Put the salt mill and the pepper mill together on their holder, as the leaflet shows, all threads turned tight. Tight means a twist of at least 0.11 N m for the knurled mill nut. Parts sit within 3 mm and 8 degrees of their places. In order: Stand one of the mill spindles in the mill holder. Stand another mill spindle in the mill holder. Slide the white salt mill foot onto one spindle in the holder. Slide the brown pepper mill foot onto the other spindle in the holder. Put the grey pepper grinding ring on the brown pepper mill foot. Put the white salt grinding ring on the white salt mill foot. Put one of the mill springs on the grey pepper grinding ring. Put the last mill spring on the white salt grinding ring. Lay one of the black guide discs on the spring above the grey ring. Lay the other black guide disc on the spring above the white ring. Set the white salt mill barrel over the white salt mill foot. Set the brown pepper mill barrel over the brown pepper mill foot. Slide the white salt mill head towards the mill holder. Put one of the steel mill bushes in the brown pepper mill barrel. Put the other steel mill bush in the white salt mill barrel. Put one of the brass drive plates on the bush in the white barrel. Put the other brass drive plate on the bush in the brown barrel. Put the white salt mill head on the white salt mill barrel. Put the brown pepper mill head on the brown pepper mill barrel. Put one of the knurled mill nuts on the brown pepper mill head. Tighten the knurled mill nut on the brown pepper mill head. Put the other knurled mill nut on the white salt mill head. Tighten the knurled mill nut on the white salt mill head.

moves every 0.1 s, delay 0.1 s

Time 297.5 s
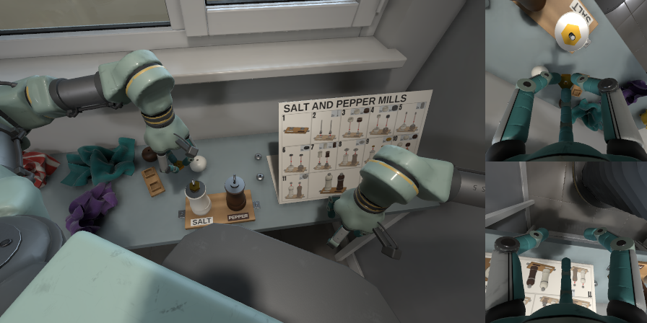C552 R561632299500600500402500522063t500460647i534520647m466520646e625566271 L464610334500600500477500403020t500518646i516491647m484491646e396563325 E521552

L562465483500508500500
L562468483500508500500
L560479483500508500500
L555491485500509500500
L539505489500507499500
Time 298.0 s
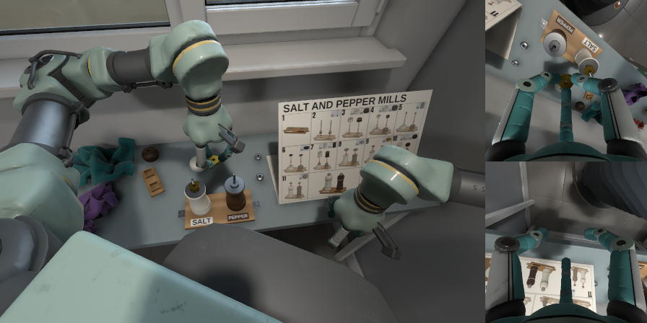C552 R561632299500600500402500522063t500460647i534520647m466520646e624566271 L488600328499600500466500406020t500518646i516491647m484491646e422559340 E521552

L521513493500505499500
L507512497
L501507498
hold
hold
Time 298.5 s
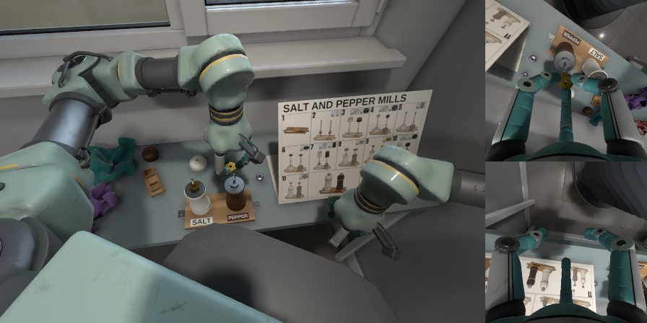C552 R561631299500600500402500522063t500460647i534520647m466520646e624566271 L494604327500600500462500407020t500518646i516491647m484491646e428562342 E521552

hold
hold
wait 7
L499499499
hold
hold
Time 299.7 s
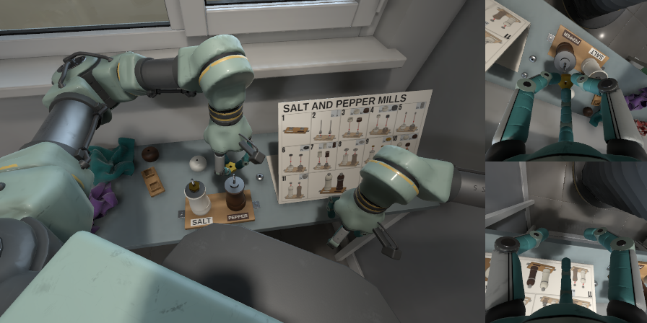C552 R561632299500600500402500522063t500460647i534520647m466520646e624566271 L493604327500600500462500407020t500518646i516491647m484491646e427562342 E521552

L502503497
L505508496500501500500
L505513496
L504514497
L502512498
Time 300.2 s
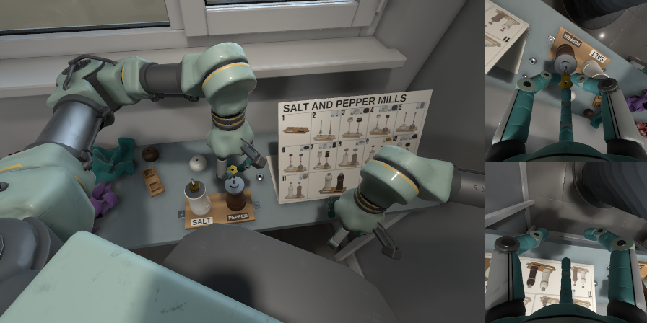C552 R561632299500600500402500522063t500460647i534520647m466520646e624566271 L495607326500600500461500408020t500518646i516491647m484491646e428564342 E521552

L500509498
hold
hold
hold
hold
L502507499
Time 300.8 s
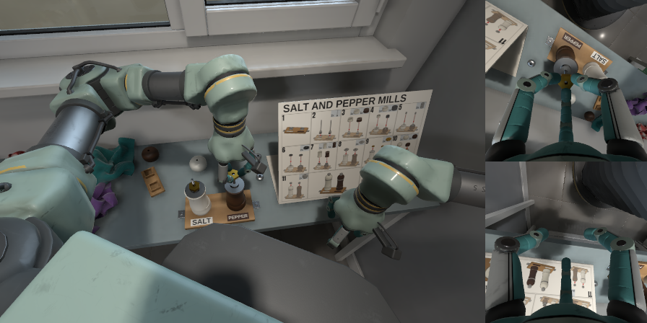C552 R561632299500600500402500522063t500460647i534520647m466520646e624566271 L495610326500600500461500408020t500518646i516491647m484491646e428566341 E521552

L503515500
L503522500
L502522499e500517497
L501515499e500514497
L500507499
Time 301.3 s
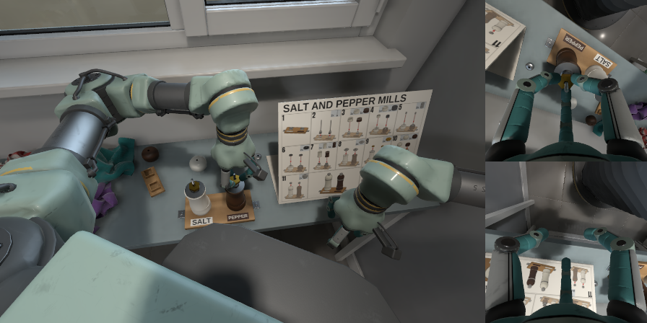C552 R561631299500600500402500522063t500460647i534520647m466520646e624566271 L496617326500600500462500408020t500518646i516491647m484491646e428571340 E521552

hold
hold
hold
Lt500494498i492504497m508505497
L500498499t500498499i497502499m503502499
L500497499t500501500i501500500m499500500
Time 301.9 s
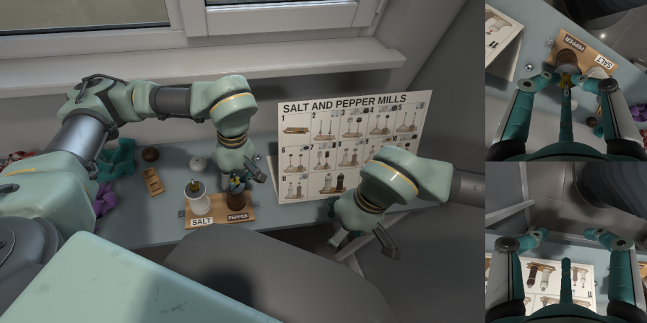C552 R561632299500600500402500522063t500460647i534520647m466520646e624566271 L496618326500600500461500408021t500518647i516491647m484491647e428572340 E521552

L500496499t500502500i502499500m498499500
L500490499t500503500i503498500m497498500
L498485501t500504500i504498500m496498500
L487488513500498500500t500512500i510494500m490494500
L474496526500496500500t500519500i516490500m484490500
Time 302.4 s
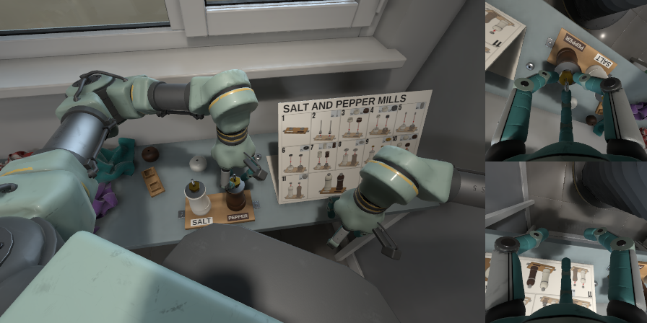C552 R561632299500600500402500522063t500460647i534520647m466520646e624566271 L495615327500600500462500408032t500524647i521488647m479489647e427569341 E521552

L463509538500494500500t500525500i522487500m479487500
L458518544500494500500t500520500i518489500m482489500e455502482
L456524546500494500500e458507480
L456526547501495501500e462504481
L456527547501495501500e467498483
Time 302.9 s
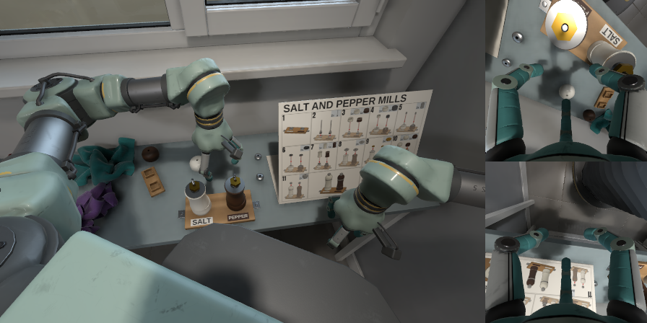C552 R561631299500600500402500522063t500460647i534520647m466520646e625566271 L479621344500600499469499405083t500550647i543475647m457475647e410569334 E521552

L457527547501495501500
L460529543501495500500
L465531537501495500500
L475529524501496500500
L487524513
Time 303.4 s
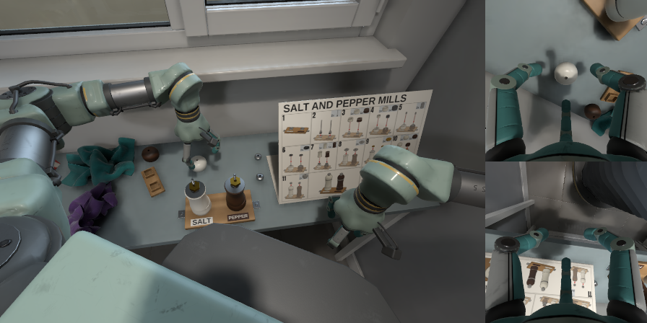C552 R561631299500600500402500522063t500460647i534520647m466520646e625566271 L464634361500600500476500403084t500550647i543475647m457475647e402570328 E521552

L495515504
hold
hold
hold
hold
L501499499
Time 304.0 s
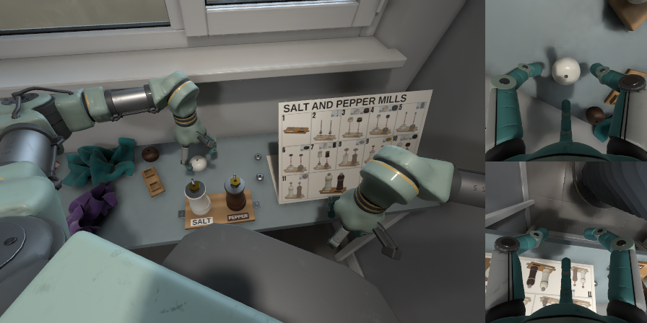C552 R561632299500600500402500522063t500460647i534520647m466520646e625566271 L463638362500600500477500403084t500550647i543475647m457475647e402572328 E521552

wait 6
L500504499t500495500i496503500m504502500
L500512499
L500521499t500495500
L500526498t500495500i496502500m504503500
L500524498t500495500i495502500m504503500
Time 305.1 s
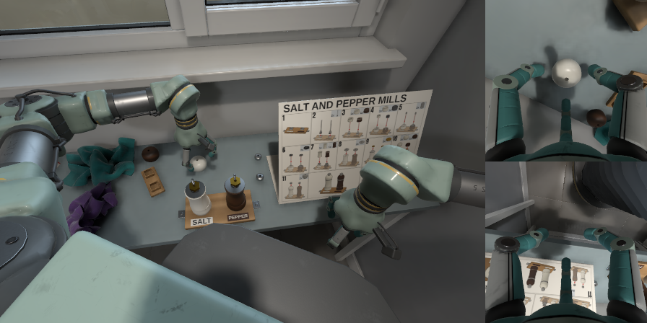C552 R561631299500600500402500522063t500460647i534520647m466520646e624566271 L463643363500600500477500403076t500545647i540477647m460477647e402574327 E521552

L500517499t500495500i495502500m505503500
L500509499500500500500t500495500i495503500m505503500
Lt500495500i495503500m505503500
Lt500494500i495503500m505503500
Lt500494500i495503500m505503500
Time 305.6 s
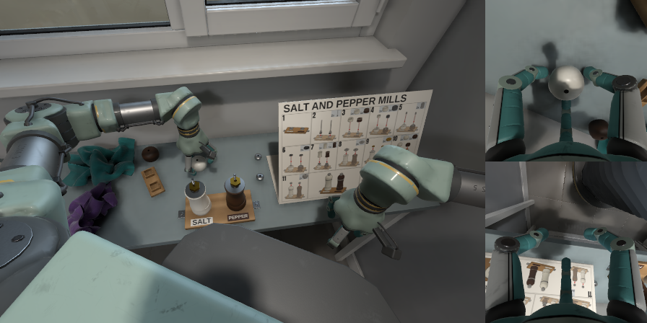C552 R561631299500600500402500522063t500460647i534520647m466520646e625566271 L463649362500600500477500403060t500538647i533481647m467481647e403577327 E521552

Lt500494500i495503500m505503500
Lt500499500i498501500m505503500
Lt500495499i493504498m507504498
Lt500490497i487508495m513507495
Lt500485494i481511492m518510492
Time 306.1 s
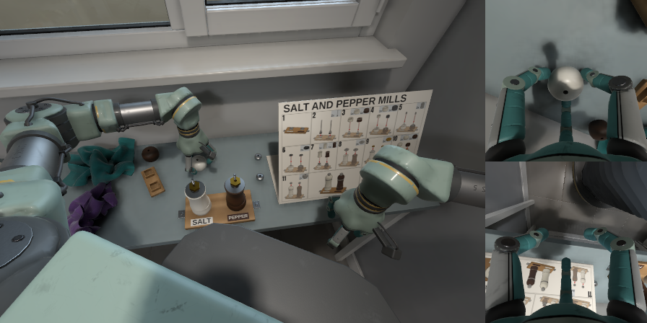C552 R561632299500600500402500522063t500460647i534520647m466520646e625566271 L463649362500600500477500403053t500534647i530483647m470483647e403577327 E521552

Lt500485495i482510493m517510493
Lt500486495
Lm516510494
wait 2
L500491498
L501481496
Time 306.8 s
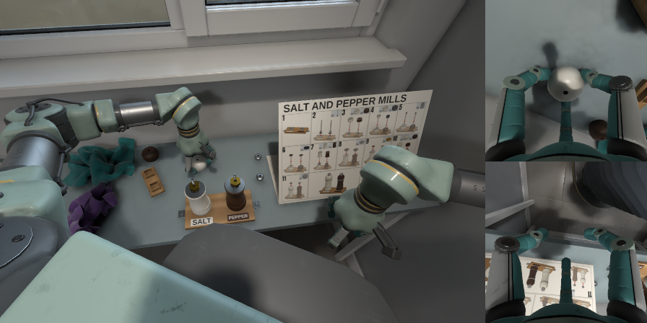C552 R561632299500600500402500522063t500460647i534520647m466520646e625566271 L463648362500600500477500403051t500533646i529483647m471483646e403577327 E521552

L502465487
L504453476
L506445466
L507442460
L507441458e493480500
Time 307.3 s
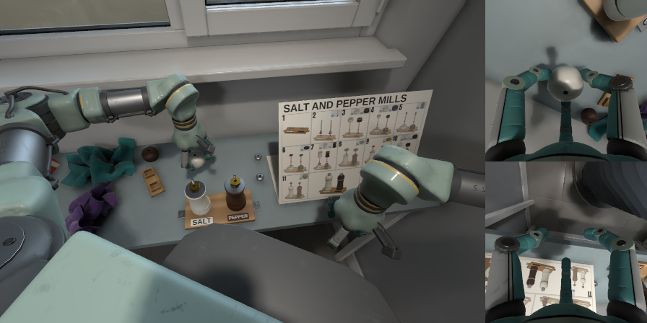C552 R561631299500600500402500522063t500460647i534520647m466520646e625566271 L465629352500600501477501403051t500533646i529483647m471483646e399568327 E521552

L507441457
L507442457
L507442457
L507445458
L506452460
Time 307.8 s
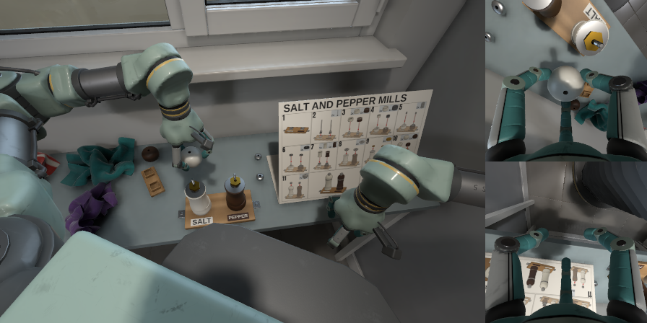C552 R561631299500600500402500522063t500460647i534520647m466520646e625566271 L467608337500600501477501403051t500533646i529483647m471483646e398559328 E521552

L505473469
L503493481
L501504491
hold
Lm515511494
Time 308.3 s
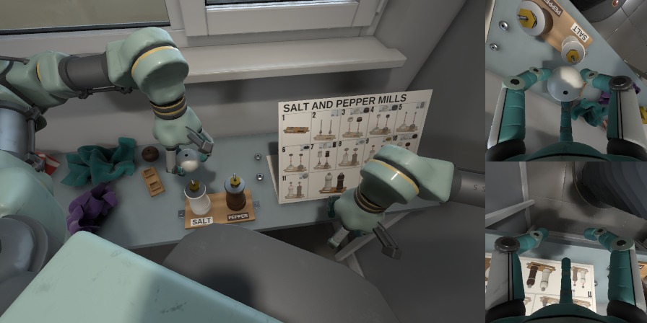C552 R561631299500600500402500522063t500460647i534520647m466520646e624566271 L468603329500600500477500403051t500533646i529483647m471483646e400557329 E521552

hold
hold
hold
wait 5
L502503494500499499500
L504508488
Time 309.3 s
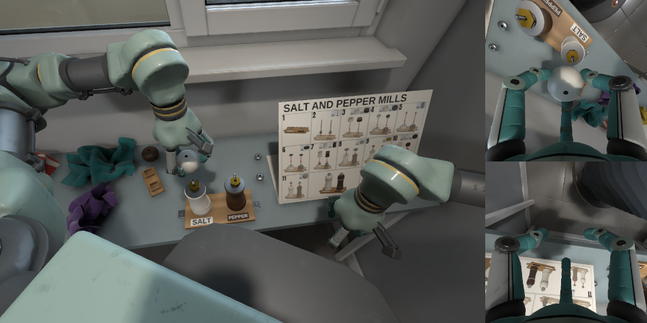C552 R561631299500600500402500522063t500460647i534520647m466520646e625566271 L468603329500600500477500403051t500533646i529483647m471484646e400558329 E521552

L505514482499500499500
L506518480499500499500
L505519483499500499500
L503519488499500499500
L502515494
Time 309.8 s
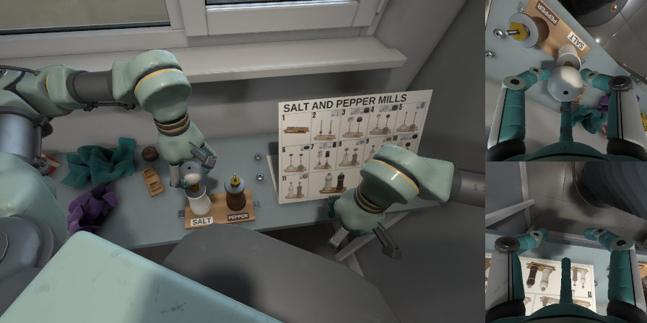C552 R561631299500600500402500522063t500460647i534520647m466520646e624566271 L470610323501600499477499403051t500533646i529483647m471484646e400563329 E521552

L501510497
L500505499
hold
hold
hold
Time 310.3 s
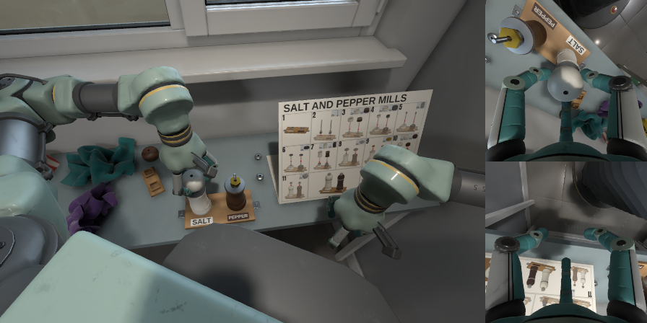C552 R561631299500600500402500522063t500460647i534520647m466520646e625566271 L470614323502600498477499403051t500533646i529483647m471484646e400564328 E521552

L500506498
L500513498500500501500
L500517498
L500516498
L501511498
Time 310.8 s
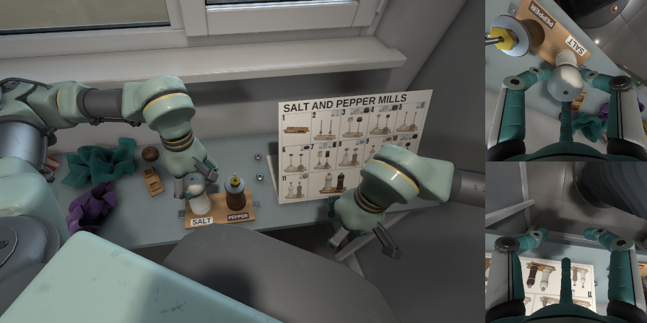C552 R561631299500600500402500522063t500460647i534520647m466520646e624566271 L470618322501600498477498403051t500533646i529483647m471484646e400567328 E521552

L501507498
hold
hold
hold
Lt500490497i487508496m512507496
L500500499t500497499i496503499m504502499
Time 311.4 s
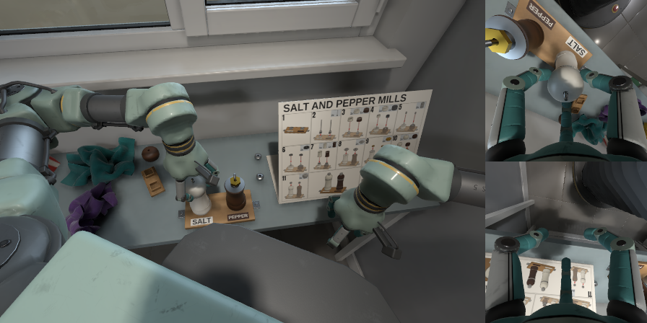C552 R561631300500600500402500522063t500460647i534520647m466520646e624566271 L470620323501600498477499403051t500533646i529483646m471484646e400568328 E521552

Lt500501500i501500500m499500500
L499498499t500502500i502499500m498499500
L500491499t500503500i503498500m498498500
L498482500500501500500t500504500i503498500m497498500
L491471508502501501500t500508500i507496500m494496500
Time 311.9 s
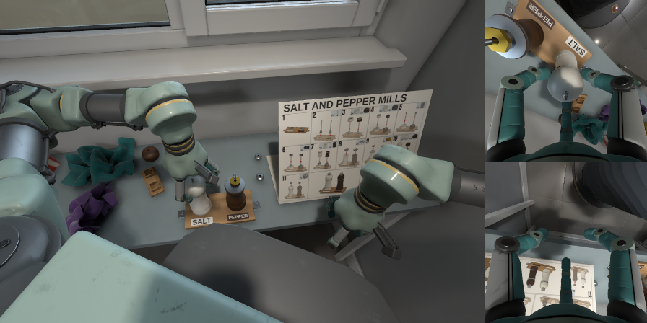C552 R561631299500600500402500522063t500460647i534520647m466520646e625566271 L470618322501600498477498403058t500536646i532481647m468482647e400566328 E521552

L481467517504502501500m494496500
L469477530506502501500
L460494539506502501500i502499500m498498500
L453510544506502501500
L451518547506502501500
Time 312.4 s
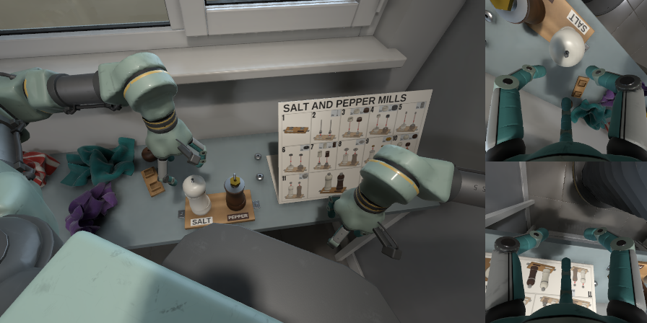C552 R561631299500600500402500522063t500460647i534520647m466520646e625566271 L458612335500600504474504403071t500543646i538478646m463479647e389559320 E521552

L450521547506502502500
L451522547506502502500
L451522547506502502500
L451522547506502501500
L451521547506502501500
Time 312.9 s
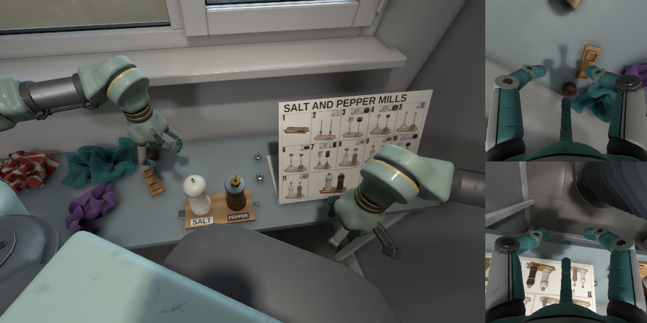C552 R561631300500600500402500522063t500460647i534520647m466520646e625566271 L438621354498599512471511405071t500543646i538478646m463478647e380558310 E521552

L452521546506502501500
L456523541506502502500e496496496
L462524536506502502500e501492503
L473524526e503490506
L484522515504501501500e504498505
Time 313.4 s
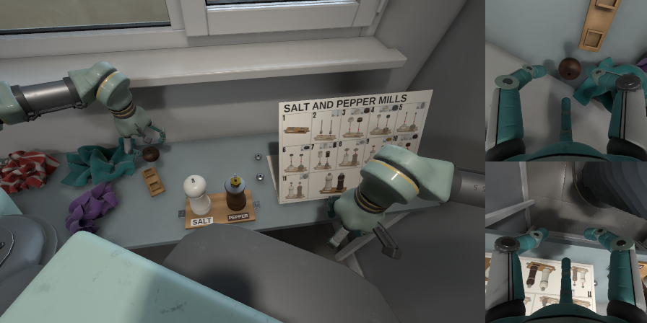C552 R561631299500600500402500522063t500460647i534520647m466520646e625566271 L421631371497598519468517407071t500543646i538478646m463478647e378557308 E521552

L493517506e503501504
hold
hold
hold
hold
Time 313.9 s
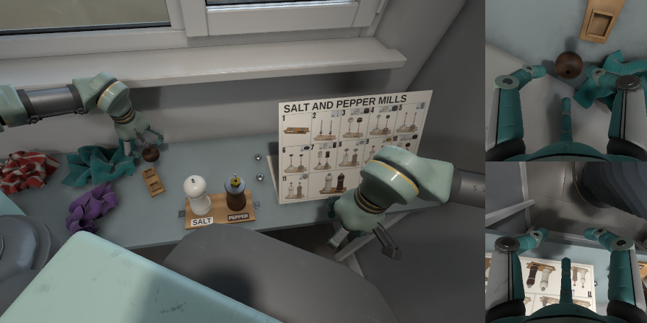C552 R561632299500600500402500522063t500460647i534520647m466520646e625566271 L419636373497598521468519407071t500543646i538478646m463478647e379557308 E521552

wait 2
L500506498t500499500i499501500m501501500
L500514498m501500500
L500524498
L500529499
L500526499
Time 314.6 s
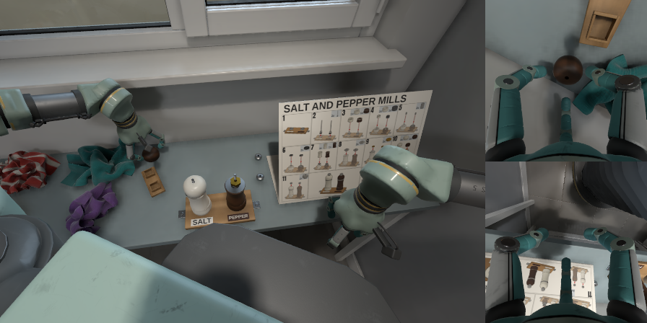C552 R561632299500600500402500522063t500460647i534520647m466520646e625566271 L419643373497598521468519407069t500542646i537479647m463478647e380559309 E521552

L500519499
L501510499
hold
hold
hold
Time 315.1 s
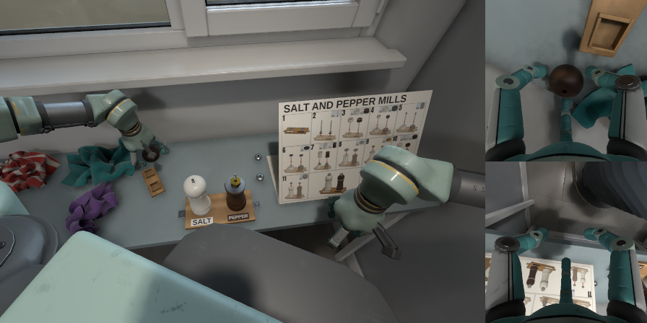C552 R561632300500600500402500522063t500460647i534520647m466520646e625566271 L419648373497598521468518407069t500542646i537479647m463478647e381561311 E521552

Lt500501501
hold
Lt500496501i496502500m504503500
Lt500495500
Lt500495500i496502500m504503500
Lt500495500i496502500m504503500
Lt500495500i496502500m504502500
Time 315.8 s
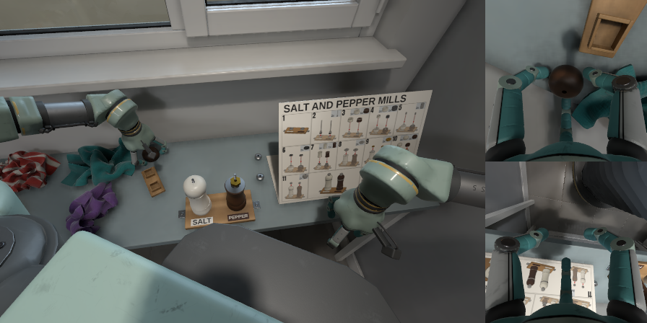C552 R561632300500600500402500522063t500460647i534520647m466520646e625566271 L419648373497598520468518407059t500537647i533481647m467481647e381561311 E521552

Lt500495500i496502500m505502500
Lt500495500i496502500m505502500
Lt500499500i499501500m501501500
Lt500495499i493505498m507504498
Lt500490497i486508495m513508495
Lt500486495i482510493m517510493
hold
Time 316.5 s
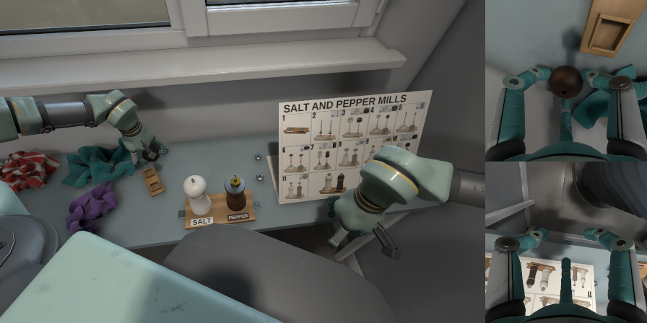C552 R561632300500600500402500522063t500460647i534520647m466520646e625566271 L419648373497598520468518407051t500533647i530483646m471483646e381561311 E521552

hold
Li484510494
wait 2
L502489497500499500500
L506479495500498499500
L519467487500494499500
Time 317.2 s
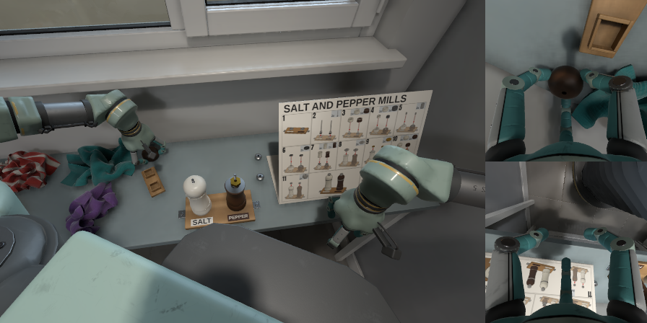C552 R561632299500600500402500522063t500460647i534520647m466520646e625566271 L420646372497598520469518407051t500532646i529483646m471483646e380560310 E521552

L534460478499489499500
L546458470499486500500
L553458466499484500500
L555459465499483500500
L555460464499483500500
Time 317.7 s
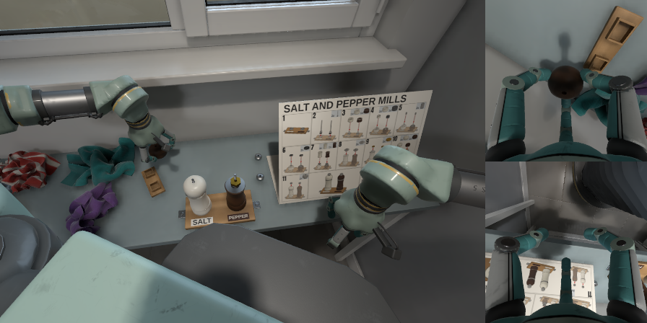C552 R561632299500600500402500522063t500460647i534520647m466520646e625566271 L437631362494598519486518403051t500532646i529483646m471483646e383557313 E521552

L555460464499482500500
L555460463500482500500e536488535
L555460463500482500500
L555460463500483500500
L555460463500483501500
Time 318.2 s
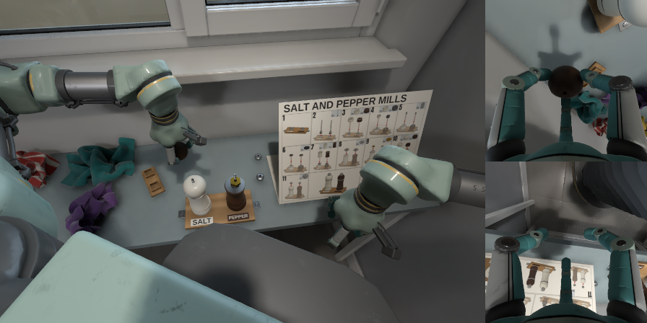C552 R561631299500600500402500522063t500460647i534520647m466520646e625566271 L459615348490598517511518402050t500532646i529483646m472484646e396553326 E521552

L555460463500483501500
L556460464500483501500
L556462464500482500500
L555470463500483500500
L552482465500483500500
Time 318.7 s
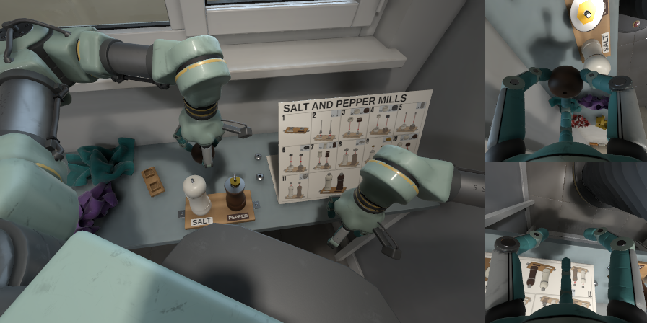C552 R561631299500600500402500522063t500460647i534520647m466520646e624566271 L481600334485598514534518408050t500532646i529483646m472484646e421545340 E521552

L538499473500488500500e554510515
L523511484
L509513493500497500500
hold
L500503499
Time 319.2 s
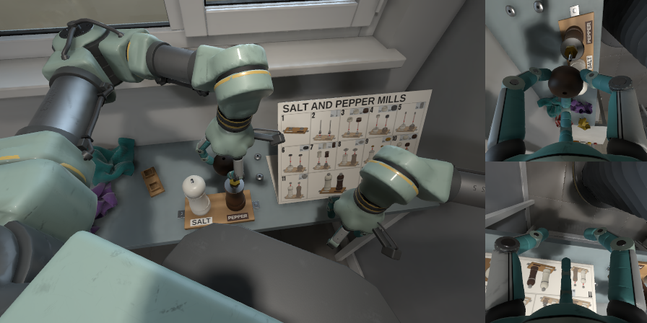C552 R561632299500600500402500522063t500460647i534520647m466520646e624566271 L491602327484598512543519412050t500532646i529483646m472484646e435549344 E521552

hold
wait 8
L499499499
hold
hold
L505506497i485511494m515510494
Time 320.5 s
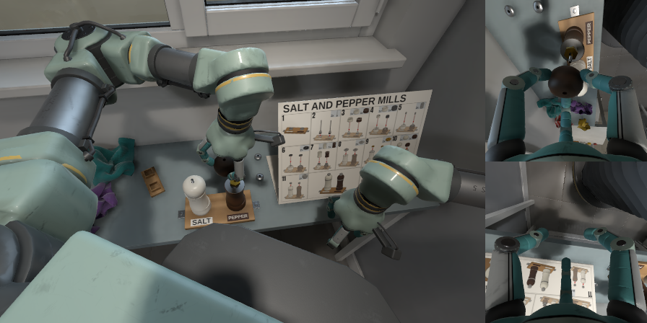C552 R561632299500600500402500522063t500460647i534520647m466520646e624566271 L491603327484598512543518412050t500532646i529483646m472484646e435549344 E521552

L510512496
L514520495
L514523495
L510521496
L505517497500500500500
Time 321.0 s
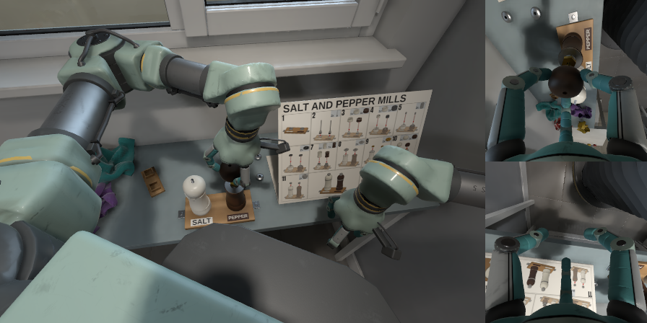C552 R561632299500600500402500522063t500460647i534520647m466520646e624566271 L495610326483598512543518412050t500532646i529484646m472484646e440555345 E521552

L501510498
hold
L500501499
hold
hold
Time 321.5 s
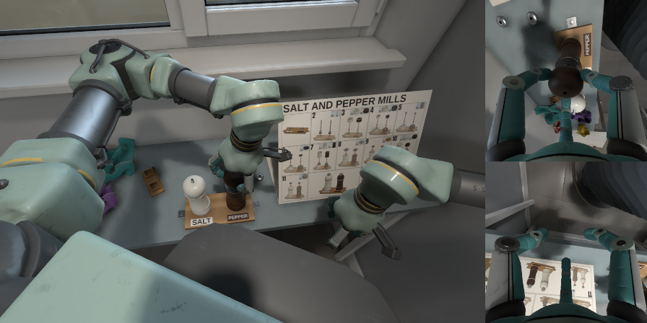C552 R561632299500600500402500522063t500460647i534520647m466520646e624566271 L496613326483598512543518412050t500532646i529484646m472484646e441556345 E521552

L501506499
L502513499
L502517499499500500500
L501515499i485510495m514510495
L500511499
L500507499
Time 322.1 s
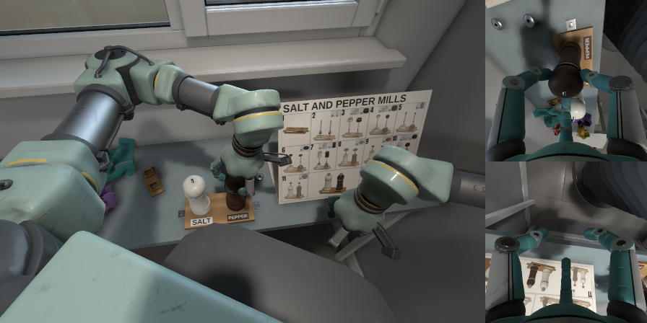C552 R561632299500600500402500522063t500460647i534520647m466520646e624566271 L497618326483598511543518412050t500532646i529484646m472484646e442560345 E521552

hold
hold
hold
L499504499
L499506499
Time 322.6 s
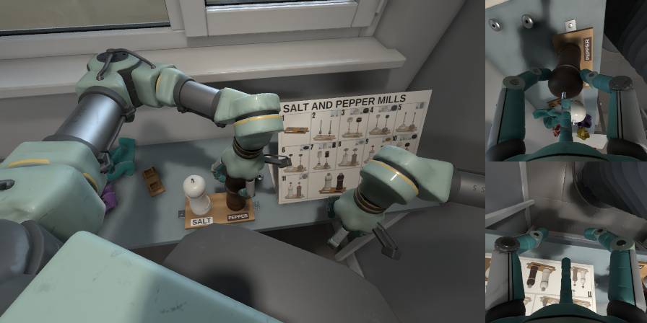C552 R561632300500600500402500522063t500460647i534520647m466520646e624566271 L497619326483598511543518412050t500532646i529483646m472484646e442560345 E521552

hold
hold
hold
Lt500494499i492506498m508506498
L499503499t500501500i500501500m501500500
